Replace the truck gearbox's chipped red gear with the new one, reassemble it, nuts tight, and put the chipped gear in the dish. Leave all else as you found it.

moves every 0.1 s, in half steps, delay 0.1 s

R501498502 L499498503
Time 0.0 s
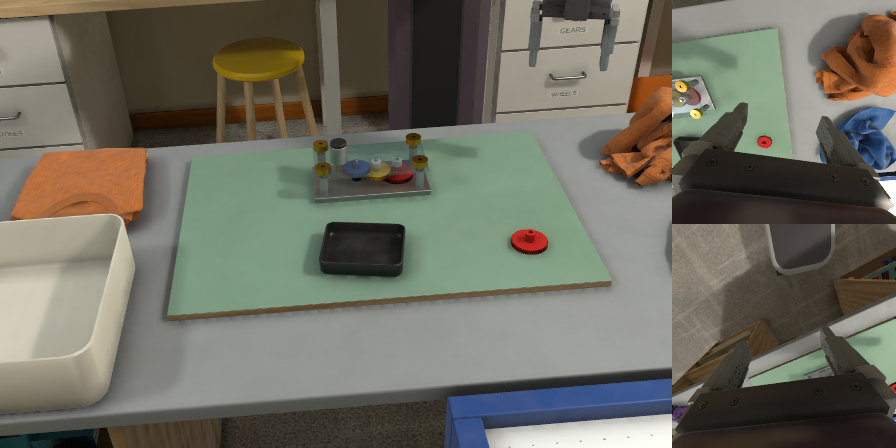C536 R487627604500600499597500476094e490504631 L579631529500600499597500475094e582526580

B503498502
B512494506
B523488512
R494502496 B535481518
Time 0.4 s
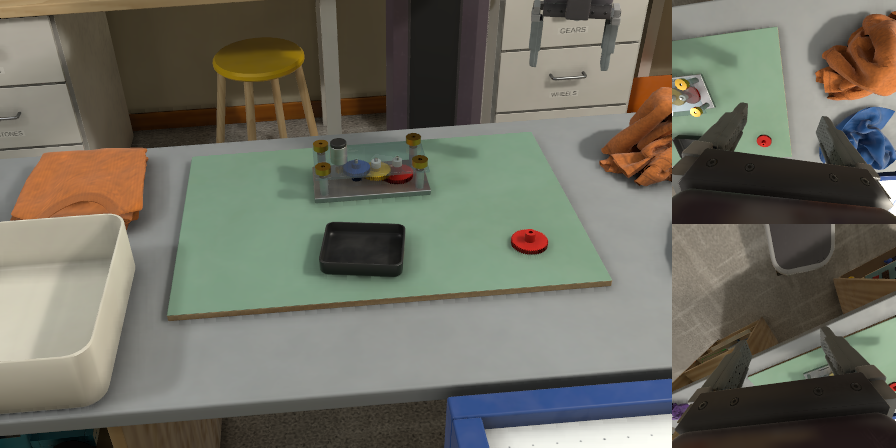C536 R486626600500600499597500478094e487504626 L578630527499600499597500477094e580527577

B543476522
B551473526
B555471528
B557471529
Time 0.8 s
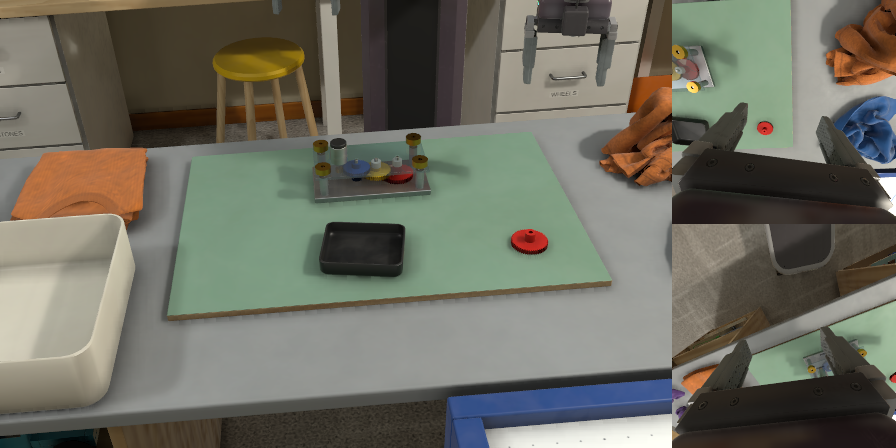C536 R475626577500600499599500485094e475504604 L573631511500600499599500484094e572527562

B555472529
B551474526
B545476523
B535481518
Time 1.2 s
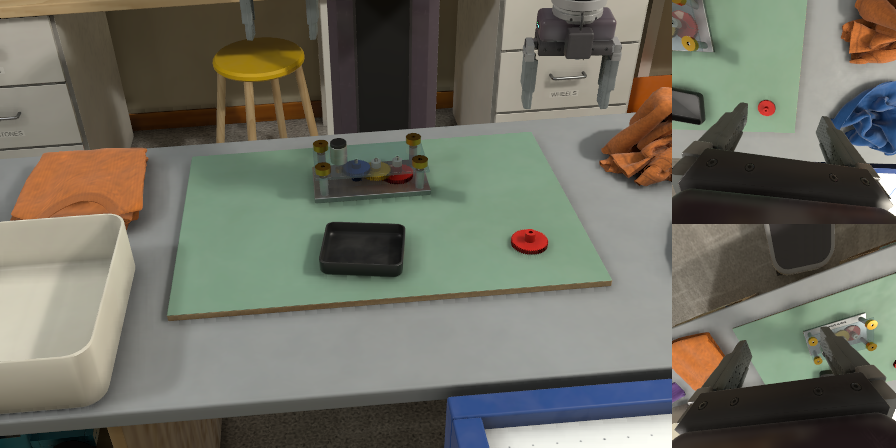C536 R466627552500600500600500493094e465504580 L569631494500600500600500492094e564526546

B524487513
B513493507
hold
hold
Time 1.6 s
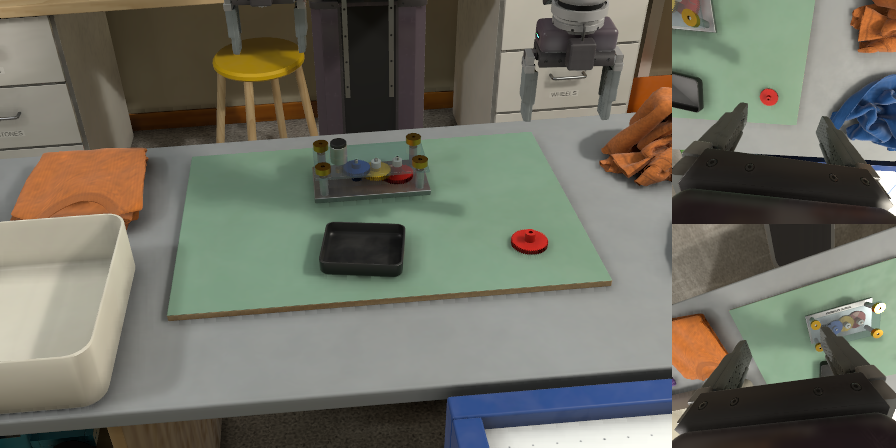C536 R464627545500600500600500495094e462504573 L568631489500600499600500495094e562526541

hold
L499500498
hold
hold
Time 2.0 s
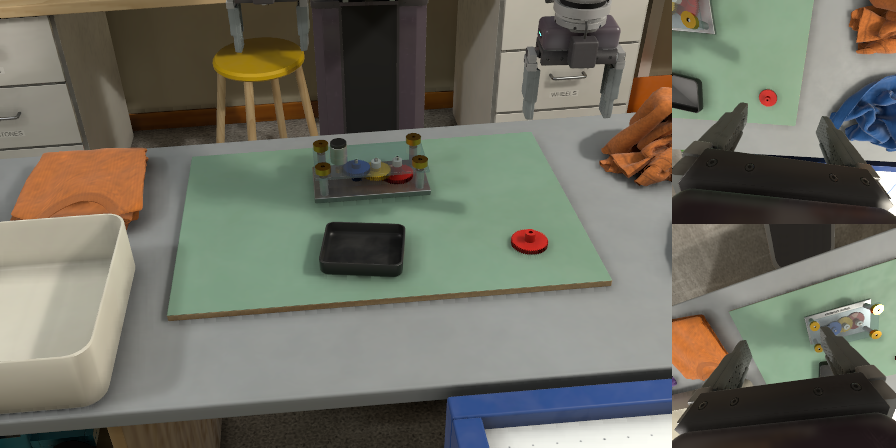C536 R465627545500600500600500495094e462504572 L569631489500600499600500495094e562527541

hold
hold
hold
hold
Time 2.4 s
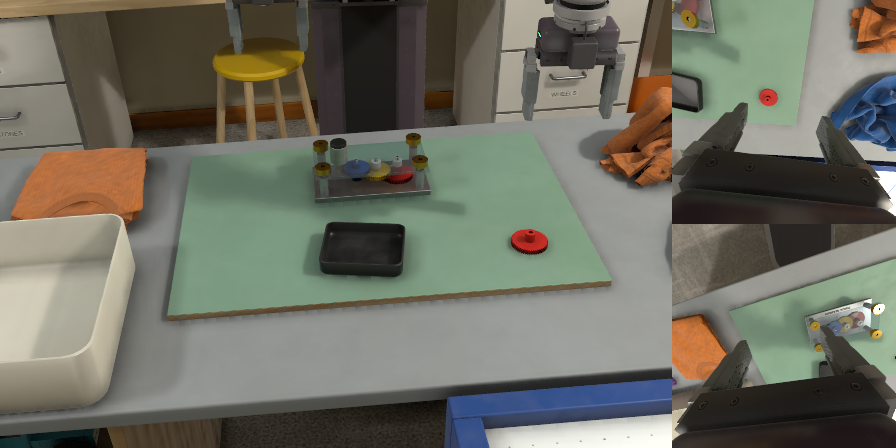C536 R465626545500600499600500495094e462504572 L569631490500600499600500495094e562526541

R498504501 L498502501
R498514501e499516498 L498514501e500518500
R501530502e501532502 L499530503e500534500
R501544504e500546500 L501544504e499546498
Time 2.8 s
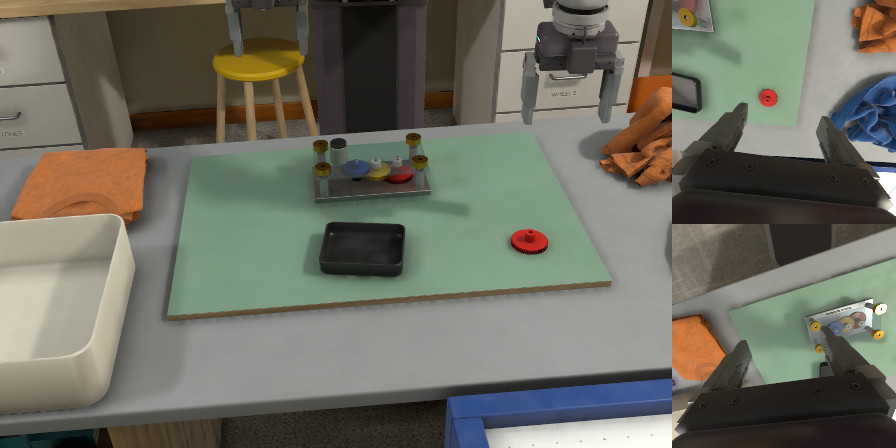C536 R465630545500600500600500495094e462508572 L568634489500600499600500495094e562530540

R499552503e501550491 L501552502e500550496
R498550501e501548491 L499550503e500548496
R498540501e499542498 L498538501e500542500
R499538503e501540502 L499536503e500542500
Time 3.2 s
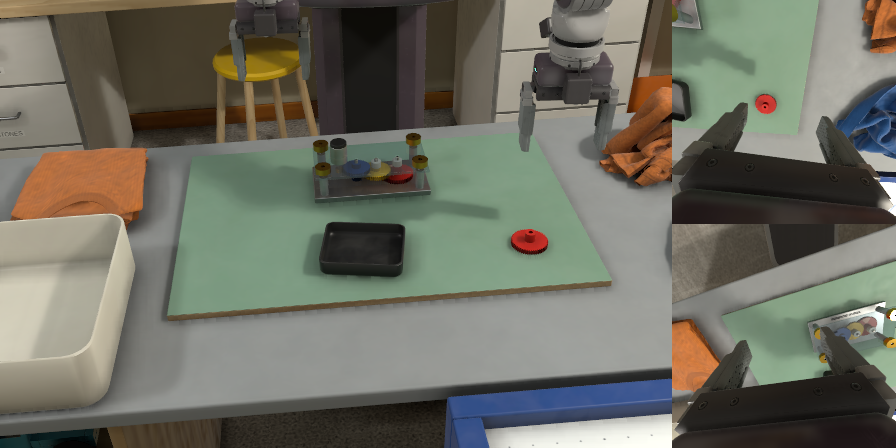C536 R464641545500600500600500495094e462518571 L569645489500600499600500495094e562540540

R500540504e500542500 L499538503e500544500
R501538502e501542502 L499538503e500542500
R501528502e500534511 L501528502e499536503
hold
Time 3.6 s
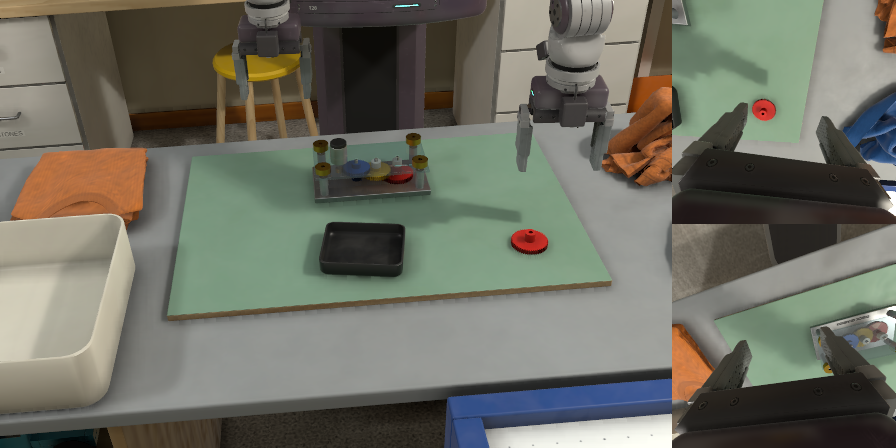C536 R465649545500600500600500495094e462527572 L569653490500600500600500495094e562549540

hold
hold
hold
hold
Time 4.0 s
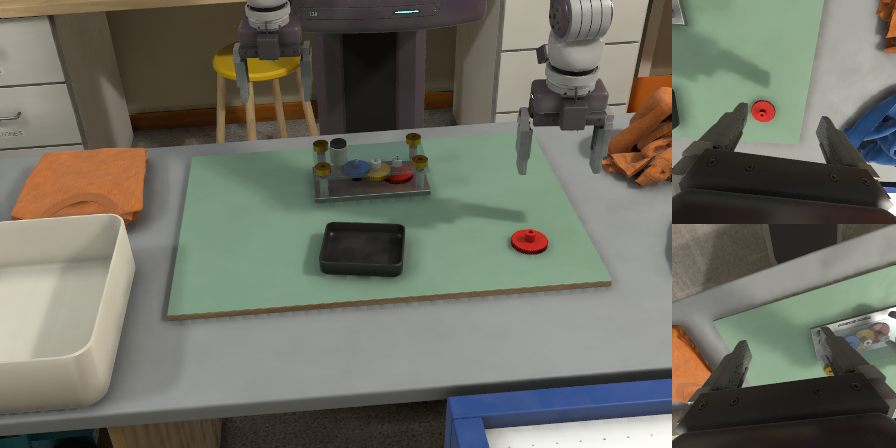C536 R465649545500600499600500495094e462527572 L569653490500600499600500495094e562549541

R501500497500536500460 L491500510500546500460
R505502492500572500460 L480500520500590500460
R510504481500586500460 L464500535500608500460
R516506473500586500474 L450500548500608500468
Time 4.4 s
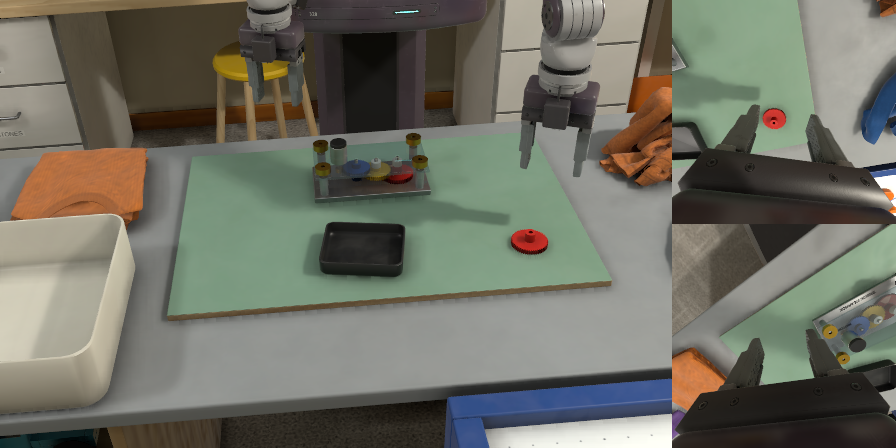C536 R466649543500600500589500454049e463528571 L565653493500600499583500445054e560547542

R521508465500588500500 L437502560500608500500
R526510456498588501500 L430502564501610502500
R530510448498588501500 L427504567501610502500
R533510445498586501500 L429504569502610499500
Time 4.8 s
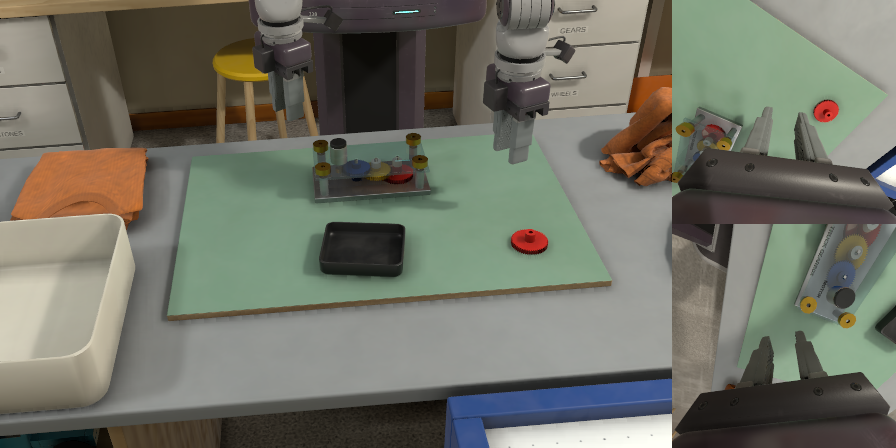C536 R471652534500600500543500410032e466532565 L550654506500600499517499402032e552541547

R533512445500588500500 L427502569502610499500
R531512446499588498500 L427502569501610502500
R532510448497586499500 L429504569501608502500
R531510450498588501500 L429504567503610501500
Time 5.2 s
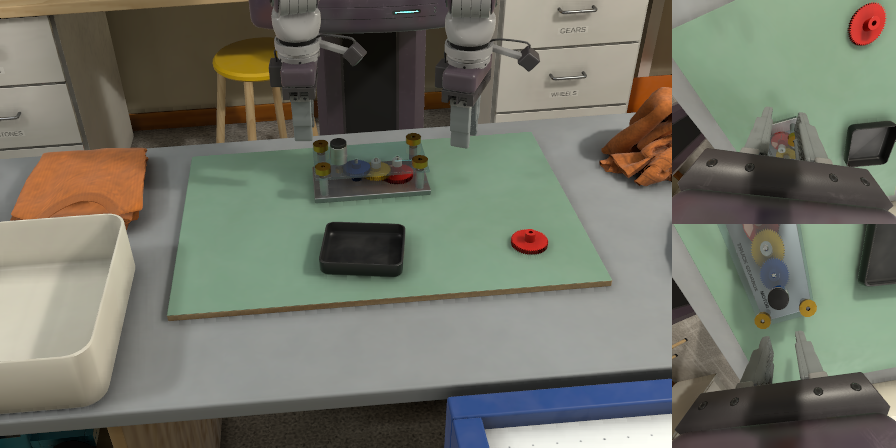C536 R479654522500600501480501402032e470538558 L535655521500600499440499420032e542537554

R525508459498588501500 L434502563503610501500
R520506467498588501500 L442502556503608501500
R514504480498588501500 L458502541501610502500
R508502488498582501500 L474500527501604502500
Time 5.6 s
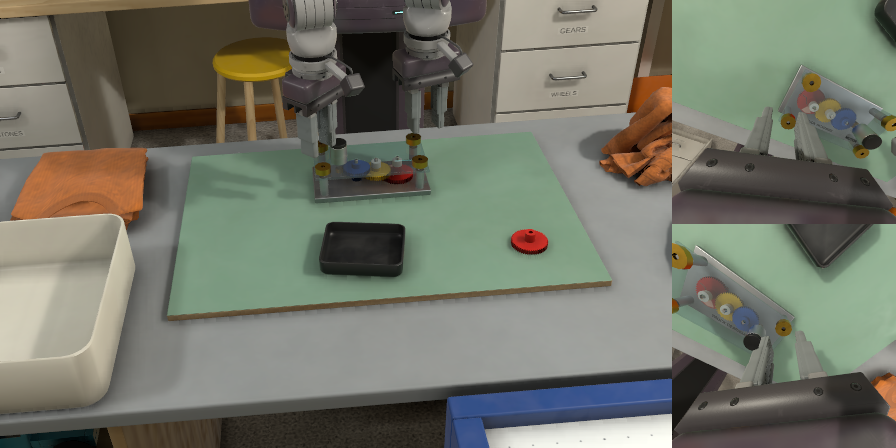C536 R483656514500600501424500435032e473542554 L523656532501600500401501489032e533535559

R504500494498552501500 L488500513501564502500
L495500504503522501500
hold
L500498500500500500500
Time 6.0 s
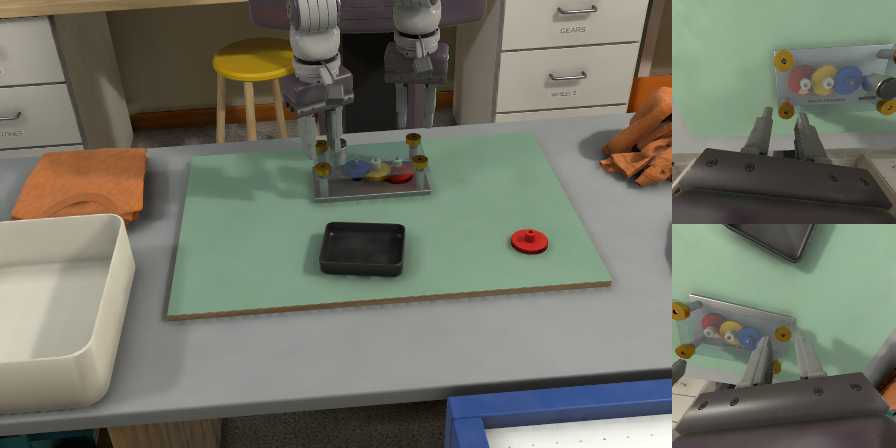C536 R484656513500600500411500454032e473543553 L521656534500600501402500518032e532535559

hold
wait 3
R499498503
R500496504 L499498503
hold
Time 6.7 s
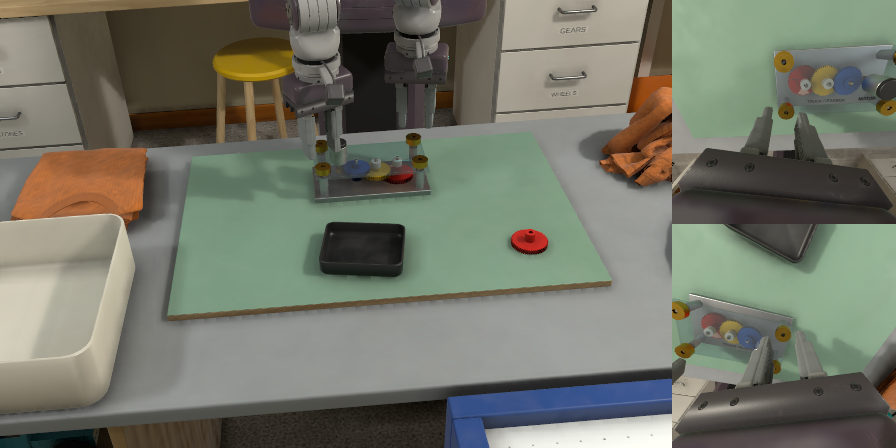C536 R483656513500600500412500453032e473542554 L521656534500600500402500518032e532535559

hold
L501498502
hold
R501508502 L500506504
R501524504 L496522508498502501500
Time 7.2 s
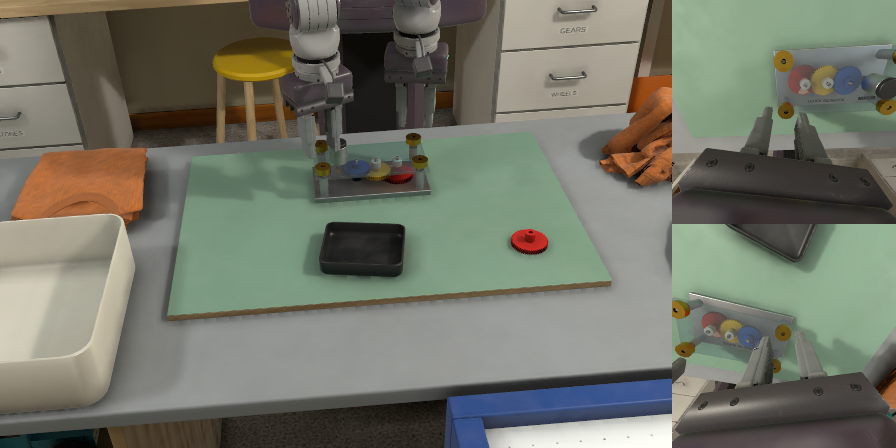C536 R483656514500600500412500453032e473543553 L521656534500600500402500518032e532536559

R501534504 L496532506
R501536502499500498500 L495534504499502503500
R501528502 L498526505
R499512503 L500512504
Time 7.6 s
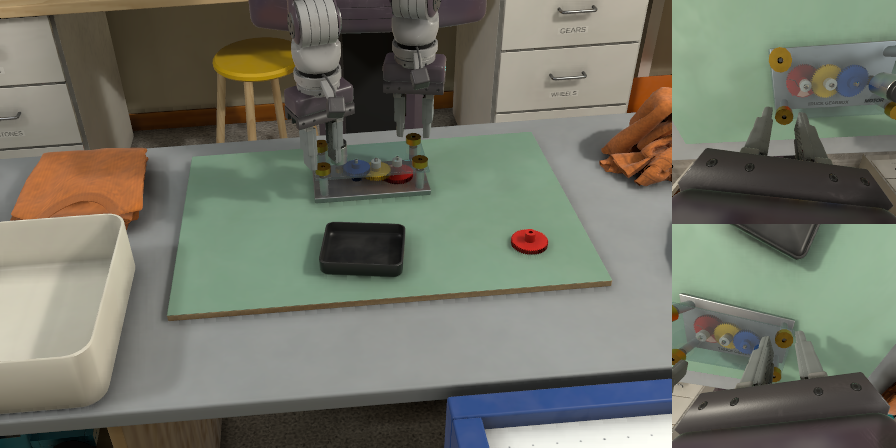C536 R484664514500600500412500453032e474548550 L520663535499600500402499519032e530540555

R499502503
L501500502
L501500502
hold
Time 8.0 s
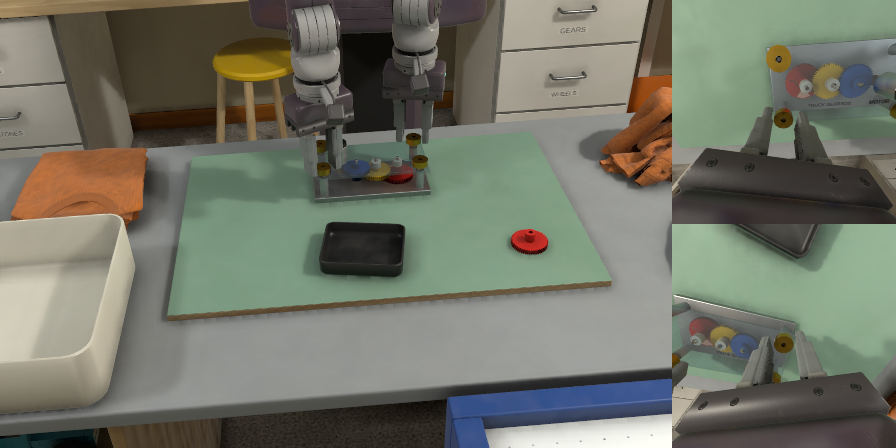C536 R483665514500600500411500453032e474548550 L520664535499600499402499519032e530541555

hold
R501498502500500500478 L499498503500500500478
hold
hold
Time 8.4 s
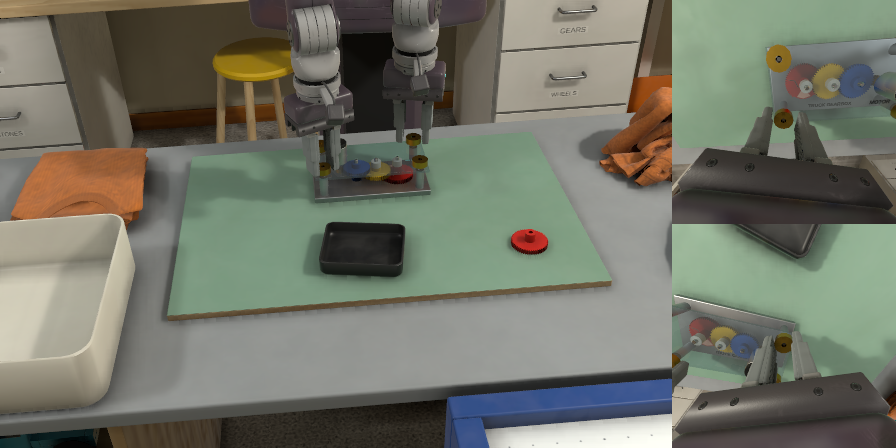C536 R484665514500600500411500453023e474548550 L520664535499600500402499519024e530541555

L500498500
R501498502498474501500 L500498500500474500500
R501498502500426500500 L500498500500426500500
R501498502500390500500 L500498500499390498500
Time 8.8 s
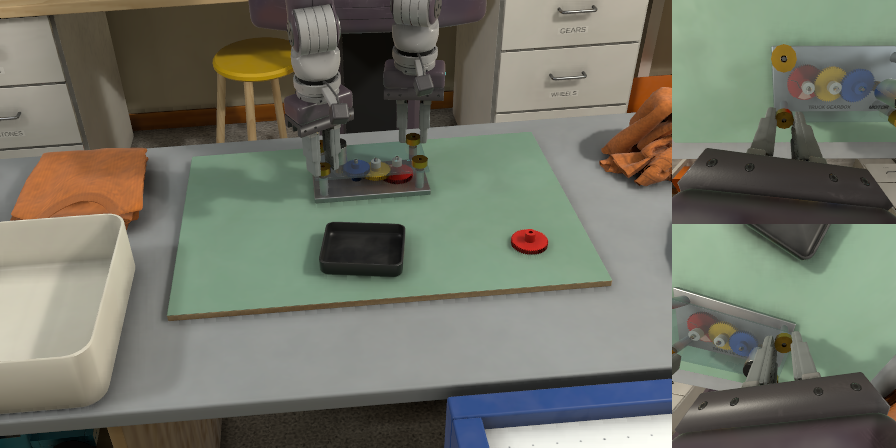C536 R484665514500600500426500433023e474548550 L520664535499600500400499495024e530541555

R501498502500380500500 L500498500499380498500
R501498502500380500500 L501498502500380500500
R499498503499380498500 L501498502500382500500
R501498502499378498500 L501498502500380500500
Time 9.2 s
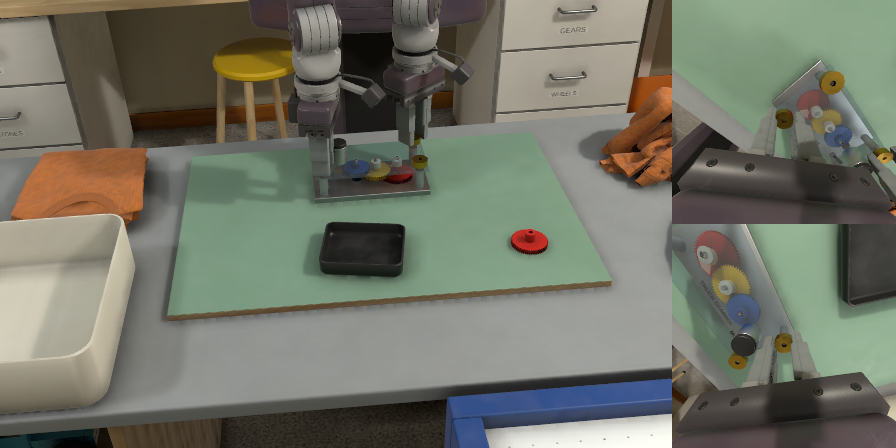C536 R484665514500600500505500400023e474548550 L520664535499600499441499419023e530541555

R499498503500380500500 L501498502500378500500
R500498500500382500500 L501498502500380500500
R500498500500380500500 L501498502500380500500
R500498500500380500500 L501498502500380500500
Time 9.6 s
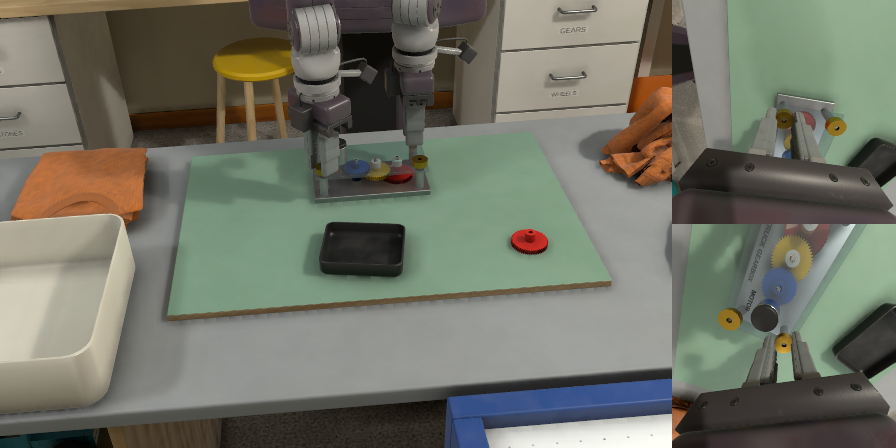C536 R484665514500600500582500442023e474548550 L520664535499600499527499404023e530541555

R500498500500380500500 L501498502502380499500
R500498500500378500500 L501498502502378499500
R500498500500378500500 L501498502500378500500
R500498500500380500500 L501498502500380500500
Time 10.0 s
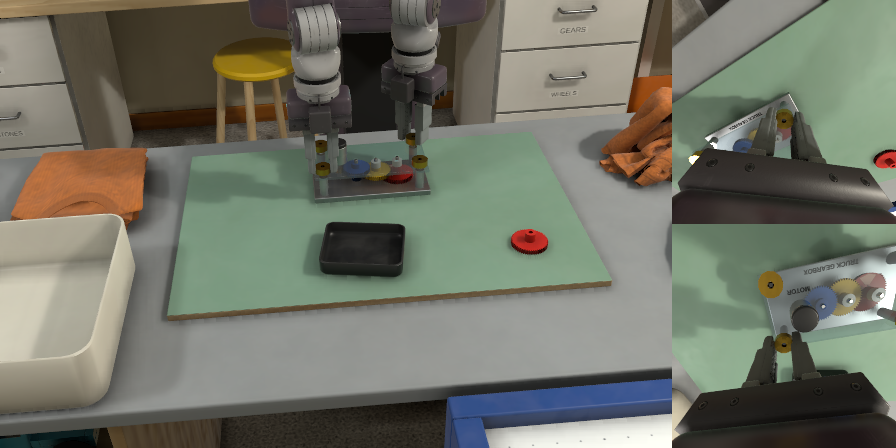C536 R483665514500600500596500528023e474548550 L520664535500600499592500461023e530541555

R500498500500380500500 L501498502500380500500
R500498500500380500500 L501498502500380500500
R500498500500380500500 L501498502500380500500
R501498502500380500500 L501498502500378500500
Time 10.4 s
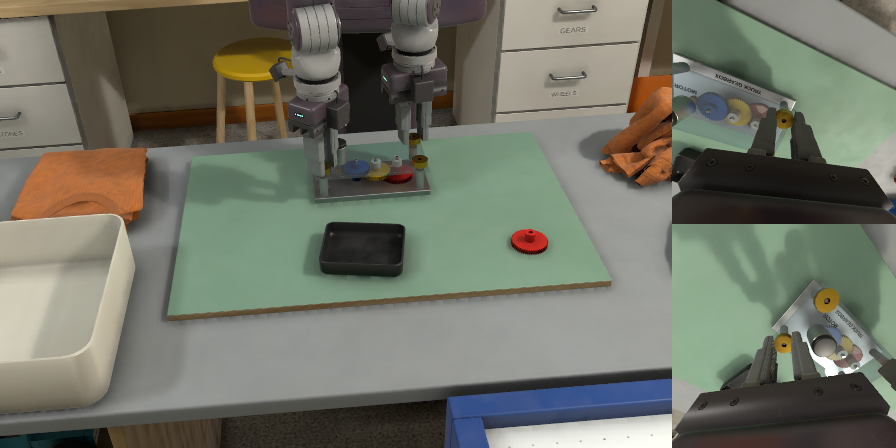C536 R483665514500600499539501592023e474548550 L520664535500600500588501547023e530541555

R501498502500380500500 L501498502500378500500
R501498502502380499500 L501498502500380500500
R501498502502378499500 L501498502500380500500
R501498502500378500500e500502500 L501498502500380500500e497498492
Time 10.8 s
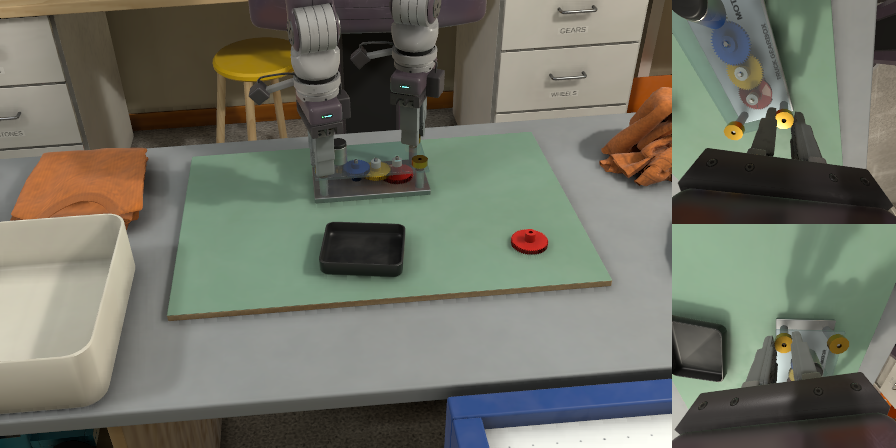C536 R483664514500600500452501588023e474548550 L520664535499600499518501598023e530541555

R501498502500380500500 L501498502500380500500
R501498502500380500500 L501498502500378500500
R501498502500380500500 L501498502500378500500
R501498502500406500510 L501498502500406500510
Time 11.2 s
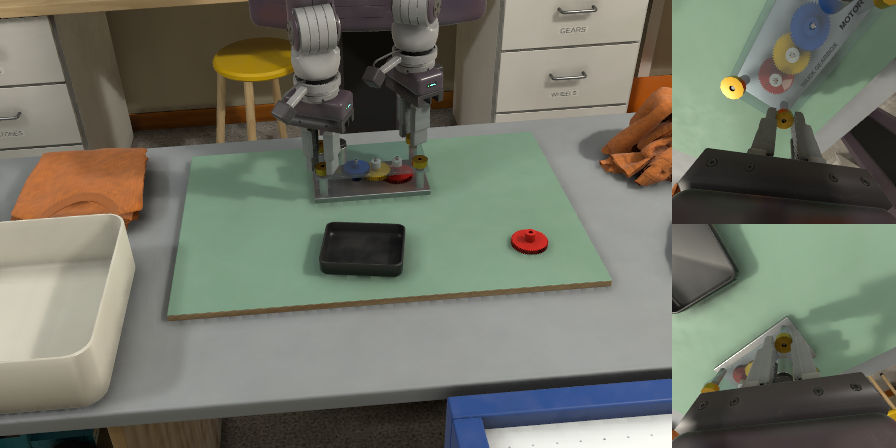C536 R483664514500600499401500517023e474548551 L520664535499600499434500575023e530540554

R501498502500454500509 L501498502500456500509
L500498500500488500500
hold
R501496502500528500500 L499496503500528500500
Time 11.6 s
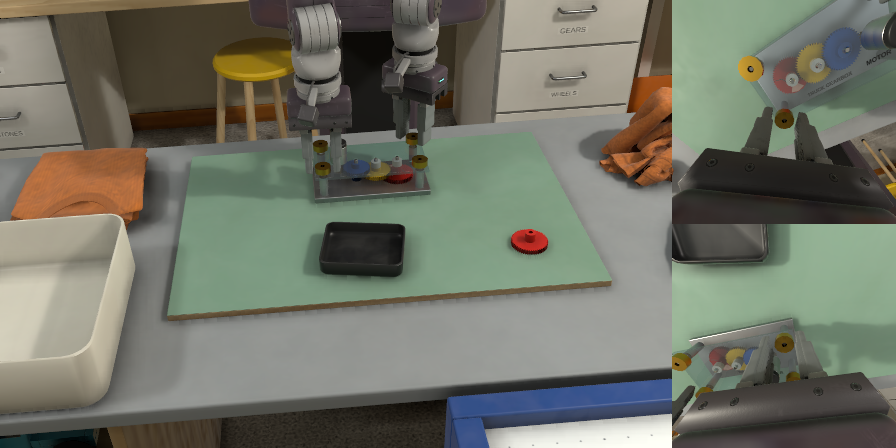C536 R484664514500600500400500497032e474548551 L520664535499600499420500560032e530540554

R501494502500574500500 L499494503500576500500
R501494502500608500500 L501494502500610500500
R499496503500618500500 L501496502500618500500
R498498501500622500500 L501498502500620500500
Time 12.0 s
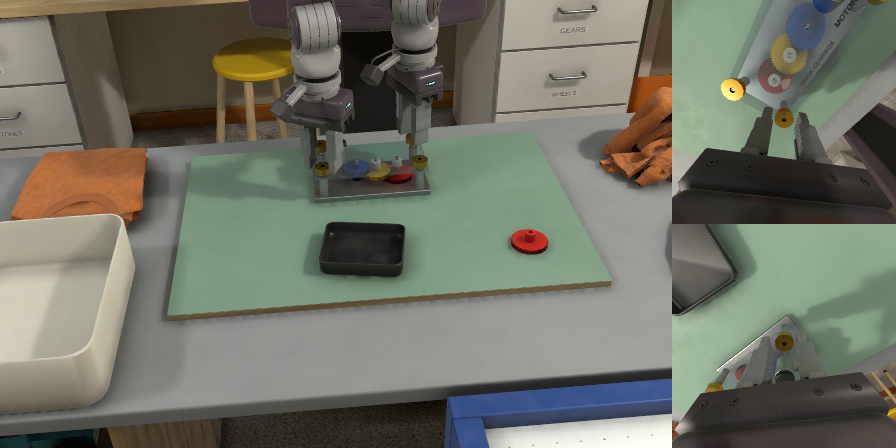C536 R484664514500600500421500561032e474547551 L520663535500600500477500597032e530540555

R500498500500622500500 L501498502500620500500
R501498502498620501500 L501498502500620500500
R501498502499620503500 L501500502500622500500
R501498502500618500500 L499500503500620500500
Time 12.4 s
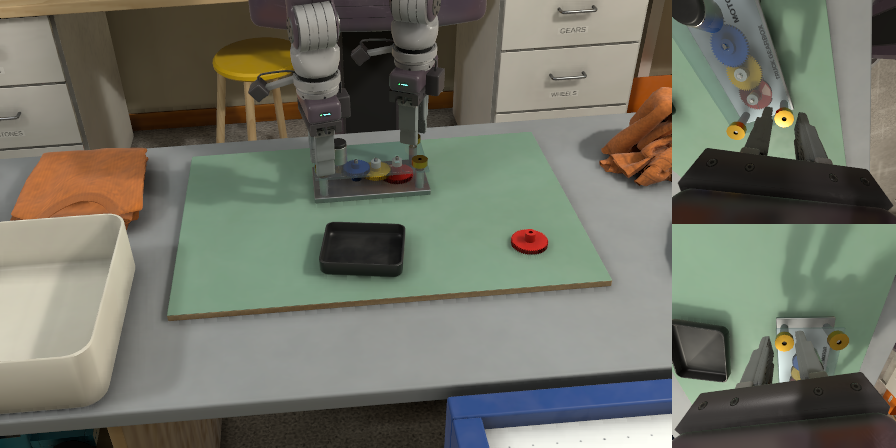C536 R484664514500600499499501600032e474547551 L520663535500600499562501578032e530540555

R501500502500620500500 L499498503500620500500
R499500503500622500500 L500498500500620500500
R499498503500620500500 L501500502500620500500
R501498502500618500500 L501500502500618500500
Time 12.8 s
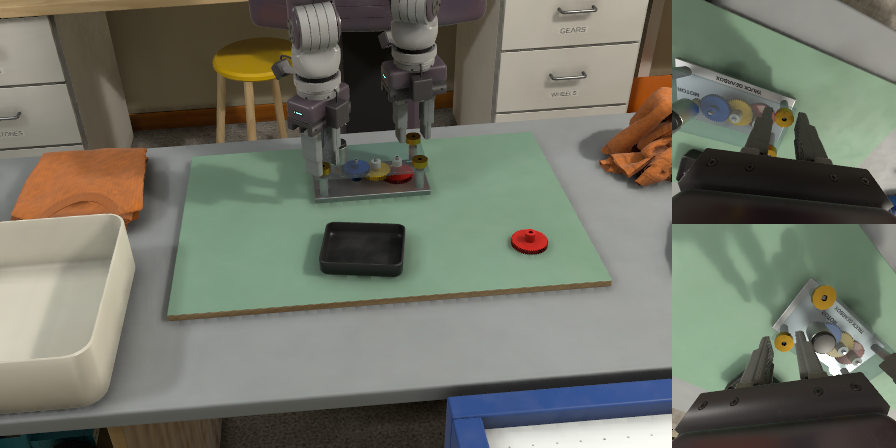C536 R483664514500600499578500563032e474548551 L520663535500600499600500500032e530540555

R501498502500620500500 L501498502500620500500
R501498502500622500500 L501498502500622500500
R501498502500620500500 L501498502500620500500
R501500502500620500500 L501498502500620500500
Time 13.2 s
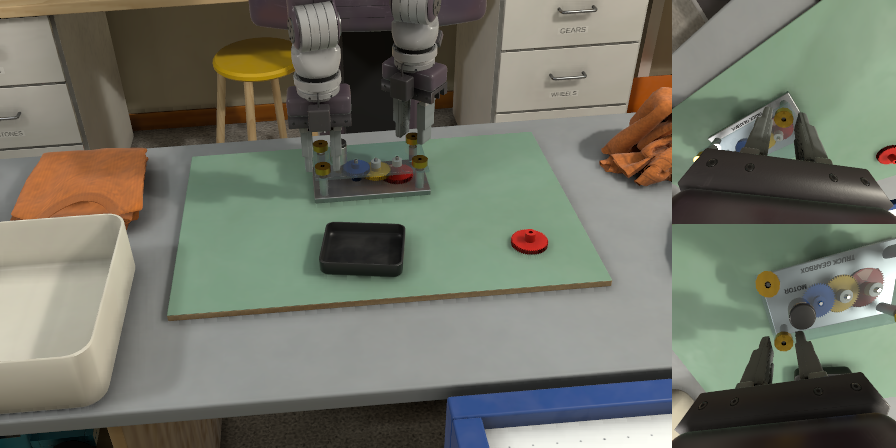C536 R484664514500600500598500480032e474548551 L520663535499600499563500423032e530540555

R499500503500622500500 L501498502500622500500
R499500503500622500500 L499500503500622500500
R501500502500620500500 L499502503500620500500
R501502502498620501500 L501504502500620500500
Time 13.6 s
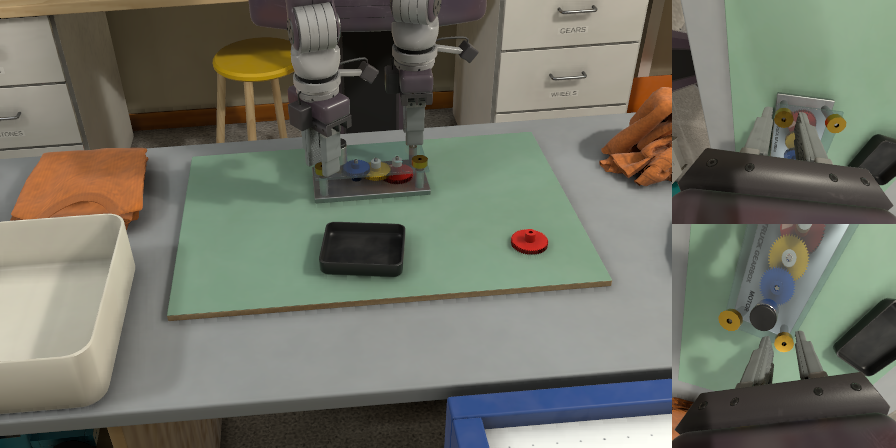C536 R484664514500600500544500410032e474548551 L520664535499600500478500402032e530540555

R501502502498618501500 L500502500498618501500
R501500502500620500500 L500500500498620501500
R500498500500620500500 L501500502500620500500
R500498500500592500487 L501500502500592500487
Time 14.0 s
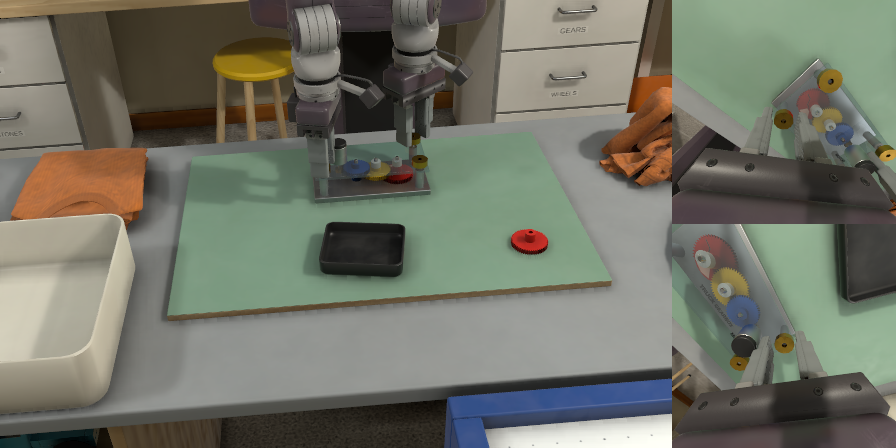C536 R484665514500600500457500410032e474548551 L520664535500600500410499456032e530541555

R501498502500544500500 L499498503500544500500
R501498502498512501500 L499498503500512500500
hold
R501498502500472500500 L499498503498472501500
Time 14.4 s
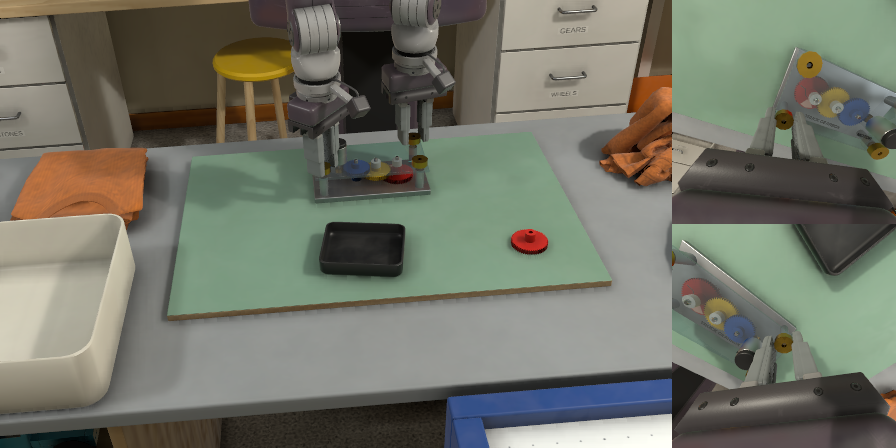C536 R484665514500600500440500420025e474548551 L520664535500600500403500475025e530541555

R501498502500424500500 L499498503500424500500
R501498502500390500500 L499498503500390500500
R501498502500382500500 L499498503500380500500
R501498502500382500500 L499496503500380500500
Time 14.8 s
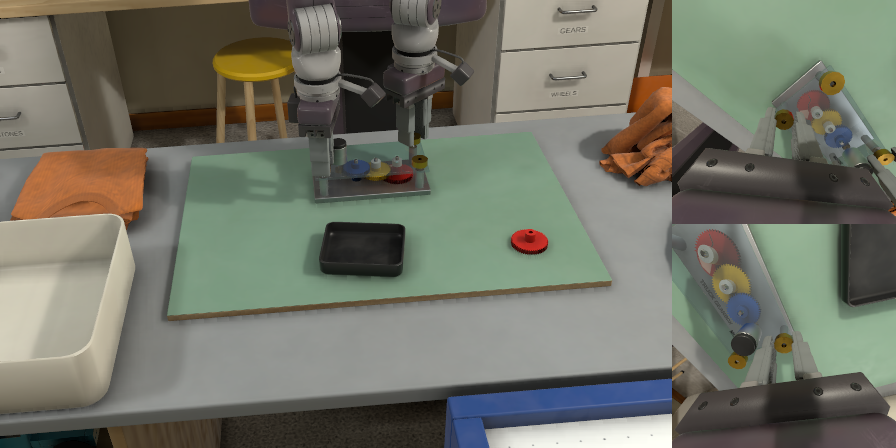C536 R484665514500600500506500400025e474548551 L520664535500600499441499419025e530541555

R501498502502380499500 L499496503500378500500
R501498502502378499500 L499496503500376500500
R500498500500380500500 L498496501500380500500
R500498500500380500500 L498496501500380500500
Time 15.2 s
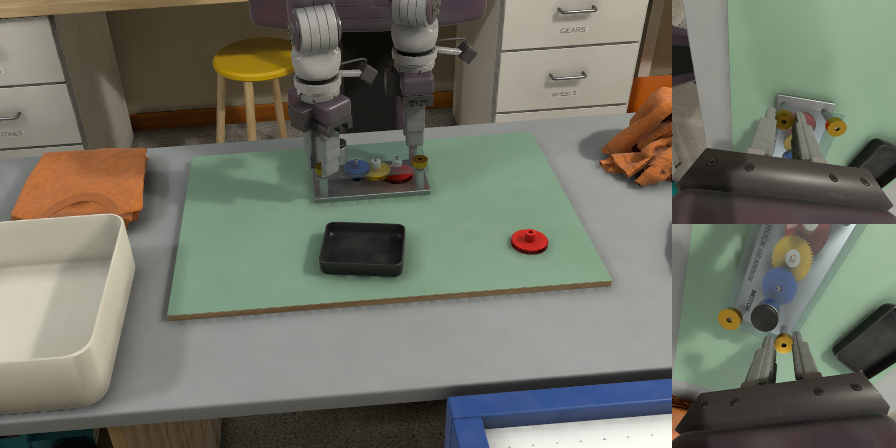C536 R484665514500600500581500442025e474548551 L520664535500600499526500403025e530541555

R500498500500378500500 L500496500500376500500
R500498500500382500500 L500496500500378500500
R500498500500380500500 L500496500498378501500
R501498502500380500500 L500498500498382501500
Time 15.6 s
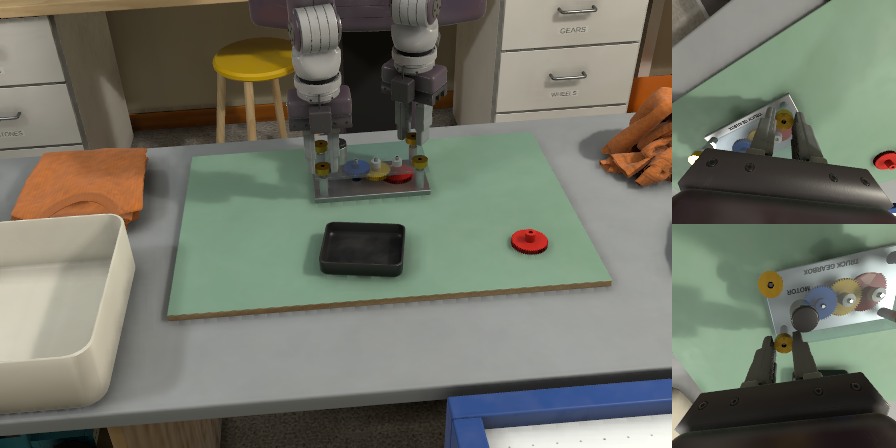C536 R483665514500600500596500527025e474548551 L520664535500600500592500461025e530541555

R501498502500378500500 L500498500500380500500
R501498502502378499500 L500496500500378500500
R501498502502380499500 L500496500500380500500
R501498502500380500500 L501498502500380500500
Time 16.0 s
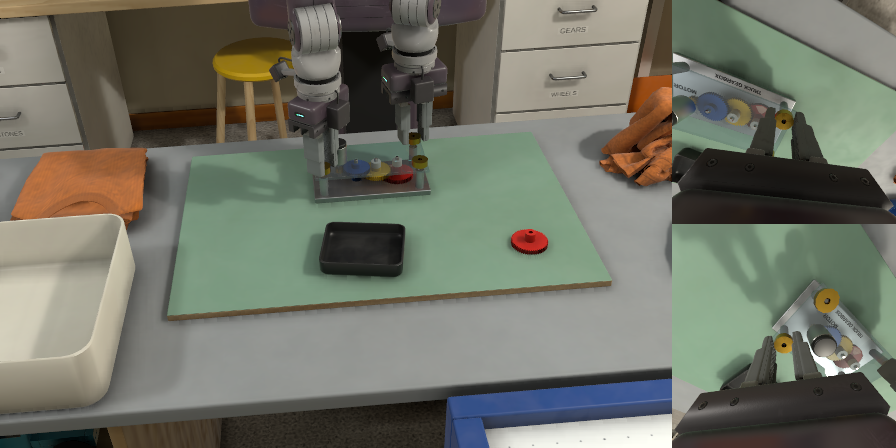C536 R483664514500600500538500592025e474548551 L520664535500600500588500548025e530541555

R501498502499380498500 L501498502500380500500
R501498502502380499500 L501496502499380498500
R501498502500380500500 L501496502499380498500
R501498502500380500500 L501498502500380500500
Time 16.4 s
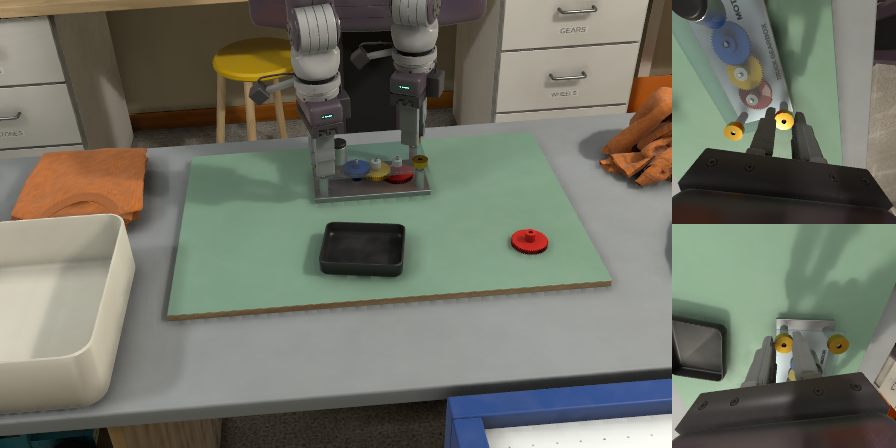C536 R483664514500600499452501588025e474548551 L520664535500600500518500598025e530541555

R501498502500380500500 L501496502500380500500
R501498502500380500500 L501496502500378500500
R501498502500378500500 L501496502500378500500
R501498502500406500500 L501496502500408500500
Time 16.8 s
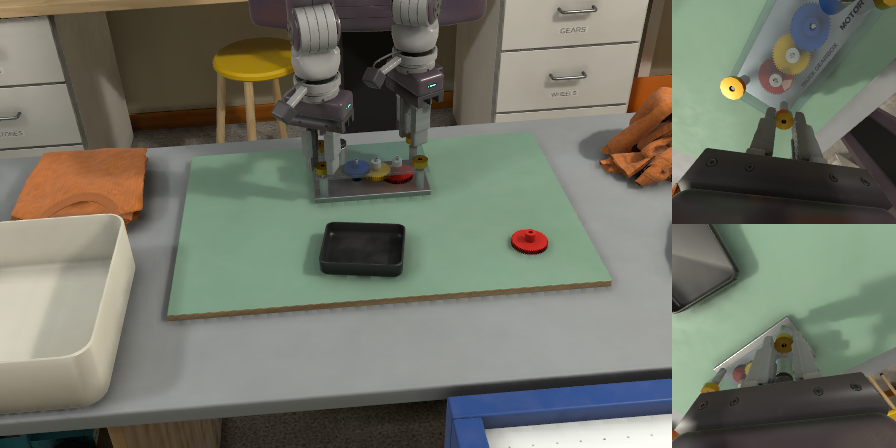C536 R483664514500600500402500517025e474548551 L520664535499600500434500575025e530541555

R501498502500454500500 L501496502500454500500
R501498502500488500500
L499496503500498500500
hold
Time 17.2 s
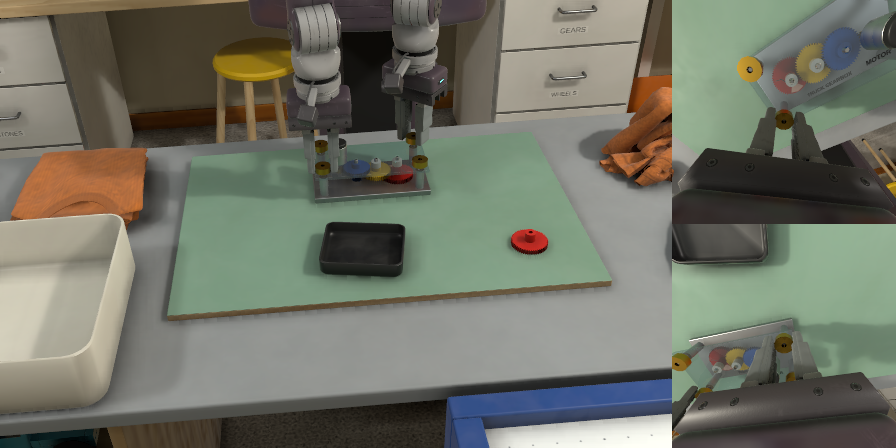C536 R484664514500600500400500497025e474548551 L520664535499600500420500560025e530541555

hold
R501498502500500500510 L501496502500500500510
R501498502500500500507 L501496502500500500507
hold
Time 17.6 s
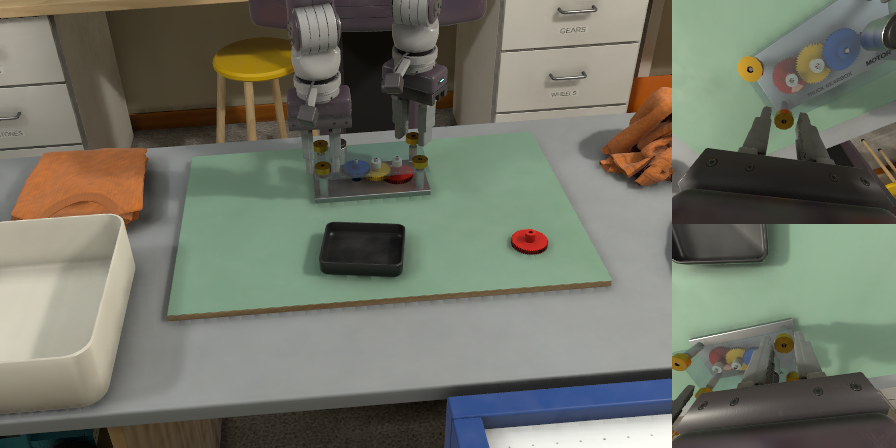C536 R484664514500600500400500497032e474548551 L520664535499600500420500560031e530541555

hold
R499498503500526500500 L499498503500528500500
R499494503500574500500 L499496503500576500500
R501494502500608500500 L501494502500608500500
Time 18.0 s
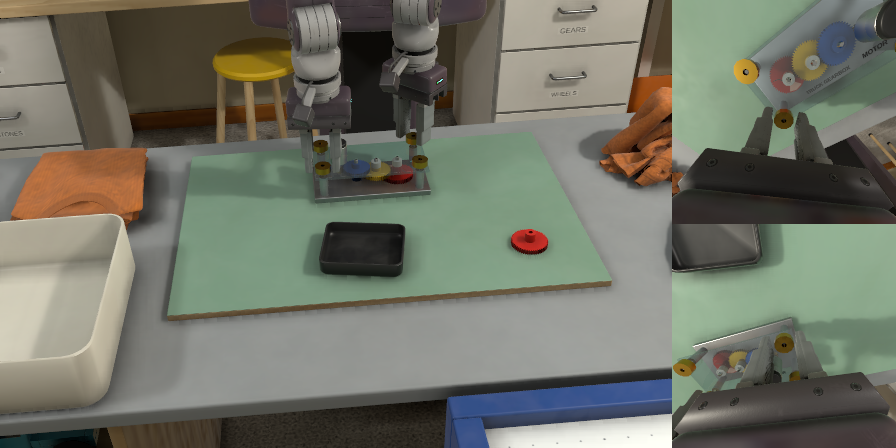C536 R483664514500600500402500521032e474548551 L520664535499600500438500578032e530540555

R501496502500620500500 L501496502500618500500
R501498502500620500500 L501498502500620500500
R499498503500620500500 L501498502500620500500
R499498503501622502500 L501498502500622500500
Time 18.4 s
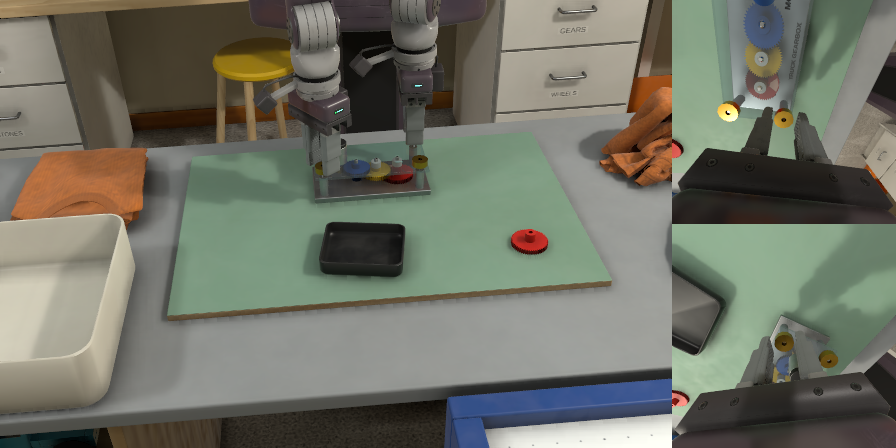C536 R484664514501600500455501589032e474548551 L520663535500600500521500598032e530540556

R500498500501622502500 L499500503500622500500
R500498500498620501500 L499500503501620502500
R501500502498620501500 L500498500501620502500
R501500502500620500500 L501498502500620500500
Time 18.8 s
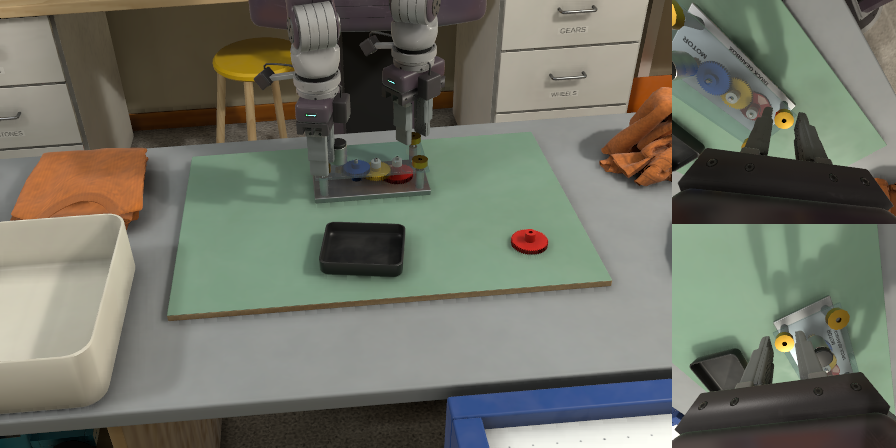C536 R483664514500600499542501591032e474548552 L520663535499600500590501544032e530540556

R501498502500620500500 L501498502500620500500
R499498503500620500500 L501500502500620500500
R501498502500622500500 L500500500500622500500
R501498502500620500500 L501498502500620500500
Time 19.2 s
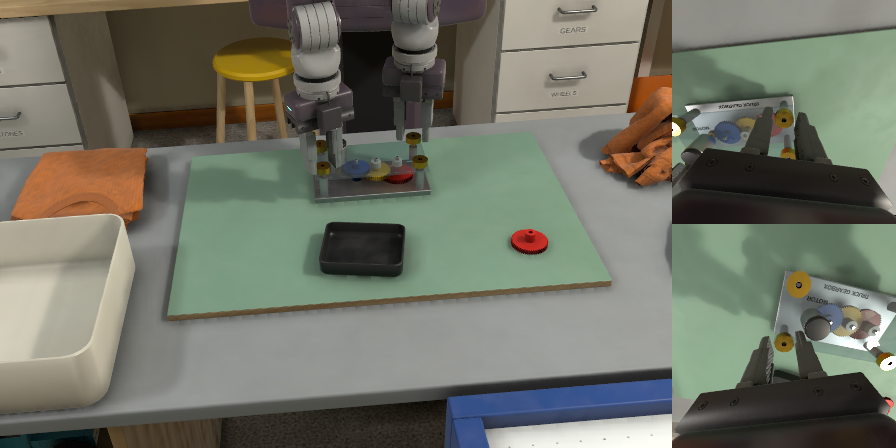C536 R483664514500600499597500523032e474548551 L520663535500600500590500456032e530540556

R501498502500618500500 L501498502498618501500
R499498503500620500500 L501498502498620501500
R499498503500620500500 L499498503500620500500
R501498502500620500500 L499498503500620500500
